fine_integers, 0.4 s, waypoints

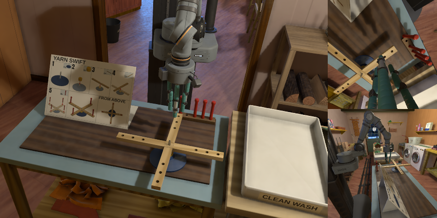R 505 -4 145, 1 0 -100, -99 15 -1, 38. Base. Camera 1429 -83 820, -81 3 -59, 0 100 6
50514,-356,14460,-20410,23739,-81,3791,0,0,0

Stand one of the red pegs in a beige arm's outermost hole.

39445,2582,16002,-21312,23113,-82,3792,-1,-3,0
